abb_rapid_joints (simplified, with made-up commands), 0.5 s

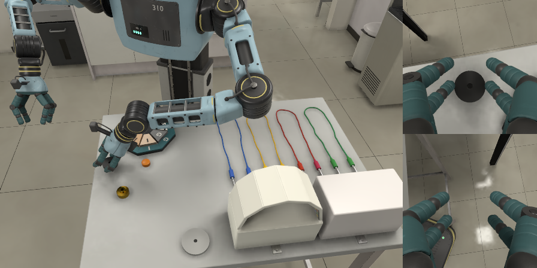R joints 51 90 -66 135 -120 49 -56, 441 -268 110, 52 21 -83, 36 -93 0, 52, tips 19 -34 131, 19 34 131, -19 34 131, -19 -34 131. L joints 68 37 -90 106 -108 46 -93, 458 -16 46, 18 -56 -81, -95 -30 0, 41, tips 19 28 131, 19 -28 131, -19 -29 131, -19 30 131. Torso joints 726. Base. Camera 926 498 786, -65 -27 -71, -37 93 -1
T_ROB_R: MoveAbsJ [50.7,89.6,-66.3,135.3,-120.2,49.0,-55.7], v10, fine, tool0;
T_ROB_R: g_MoveTo 51.7;
T_ROB_R: Set_thumb [18.6,-34.0,131.0];
T_ROB_R: Set_index [18.6,33.9,131.3];
T_ROB_R: Set_middle [-18.6,34.0,130.6];
T_ROB_R: Set_ring [-18.6,-34.2,131.3];
T_ROB_L: MoveAbsJ [68.0,37.4,-89.9,105.8,-108.5,46.3,-93.5], v10, fine, tool0;
T_ROB_L: g_MoveTo 40.6;
T_ROB_L: Set_thumb [18.6,28.5,131.0];
T_ROB_L: Set_index [18.6,-28.3,131.0];
T_ROB_L: Set_middle [-18.6,-29.4,131.4];
T_ROB_L: Set_ring [-18.6,30.0,131.2];
Set_torso [726.1];
Set_base [0.0,0.0,0.0];

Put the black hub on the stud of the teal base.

T_ROB_R: MoveAbsJ [50.7,89.7,-66.3,135.4,-120.2,49.0,-55.7], v10, fine, tool0;
T_ROB_R: g_MoveTo 51.9;
T_ROB_R: Set_thumb [18.6,-33.7,131.0];
T_ROB_R: Set_index [18.6,34.6,131.3];
T_ROB_R: Set_middle [-18.6,34.3,130.7];
T_ROB_R: Set_ring [-18.6,-34.3,131.3];
T_ROB_L: MoveAbsJ [70.3,41.0,-88.6,112.8,-104.9,49.5,-95.8], v60, fine, tool0;
T_ROB_L: g_MoveTo 40.8;
T_ROB_L: Set_thumb [18.6,28.7,131.1];
T_ROB_L: Set_index [18.6,-28.9,131.4];
T_ROB_L: Set_middle [-18.6,-25.5,130.4];
T_ROB_L: Set_ring [-18.6,26.1,131.2];
Set_base [-0.2,-0.1,0.0];
